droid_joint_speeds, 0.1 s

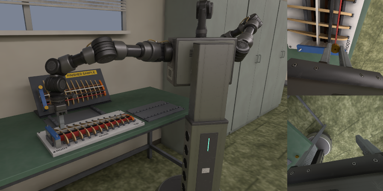R joints -49 140 30 110 -52 19 142, 492 -386 1029, 0 0 -100, 13 -99 0, 110. L joints 79 134 -112 64 -66 20 138, -171 777 934, 0 -1 -100, -90 -44 1, 22. Torso joints 773. Base. Camera -1174 512 1383, 95 -14 -29, -14 -99 0

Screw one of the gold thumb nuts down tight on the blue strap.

[0.00, 0.00, 0.00, 0.00, 0.00, 0.00, 0.00, 0.00, 0.17, -0.21, -0.43, -0.85, 0.03, 0.45, -0.26, 1.00, 0.000, 0.000, 0.000, 0.00]
